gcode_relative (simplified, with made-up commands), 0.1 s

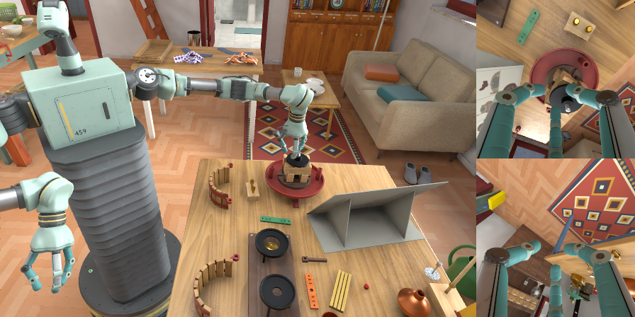R 472 -247 216, 50 -33 -80, 44 89 -9, 40, tips 0 -34 146, 20 11 147, -23 14 146. L 428 629 246, 1 2 -100, -91 -41 -2, 37, tips 0 27 147, 23 -13 146, -23 -13 146. Base. Camera 1062 -123 940, -63 48 -61, 59 81 3

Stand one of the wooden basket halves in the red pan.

T1 G91 G1 X0.0 Y0.0 Z0.0 A0.0 B0.0 C0.0 S40.2
T2 G91 G1 X7.0 Y-22.2 Z1.2 A0.1 B0.0 C0.5 S37.9
